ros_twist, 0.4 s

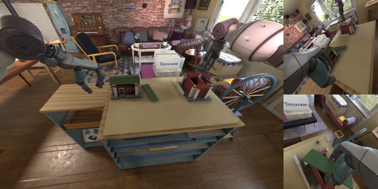R 821 -529 1078, -17 36 -92, 42 -82 -40, 54, tips 21 20 153, 30 95 154, 6 95 154. L 601 175 1132, 0 0 -100, -76 65 0, 31, tips 21 -32 153, 30 -83 155, 6 -83 155. Base. Head -6 42. Camera 213 -9 1416, 74 -8 -67, -11 -99 0

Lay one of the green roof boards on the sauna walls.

right_twist: {linear: {x: -0.013, y: -0.076, z: -0.072}, angular: {x: 0.15, y: 0.04, z: -0.96}}
right_gripper: {position: 0.039}
right_thumb: {thumb_x: 0.000, thumb_y: 0.000, thumb_z: 0.000}
right_index: {index_x: 0.000, index_y: 0.000, index_z: 0.000}
right_middle: {middle_x: 0.000, middle_y: 0.000, middle_z: 0.000}
left_twist: {linear: {x: 0.000, y: 0.000, z: 0.000}, angular: {x: 0.00, y: 0.00, z: 0.00}}
left_gripper: {position: 0.031}
left_thumb: {thumb_x: 0.000, thumb_y: 0.000, thumb_z: 0.000}
left_index: {index_x: 0.000, index_y: 0.000, index_z: 0.000}
left_middle: {middle_x: 0.000, middle_y: 0.000, middle_z: 0.000}
cmd_vel: {linear: {x: 0.000, y: 0.000}, angular: {z: 0.000}}
head: {pan: 0.00, tilt: 0.00}
